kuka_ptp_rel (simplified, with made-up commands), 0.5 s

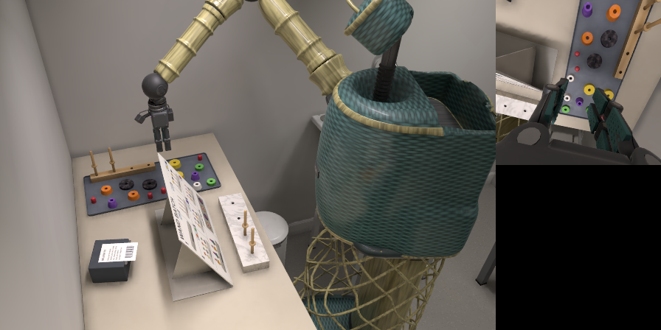R joints 137 34 26 107 -55 -54 24, 721 -273 1113, -1 0 -100, 26 -97 0, 46. Torso joints 767. Base. Camera 453 1080 2058, -3 -79 -61, -100 3 1

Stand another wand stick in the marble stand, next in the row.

PTP_REL {A1 -10.15, A2 -1.59, A3 3.84, A4 -18.36, A5 3.35, A6 -4.81, A7 -10.84}
SET_torso({t1 1.5})
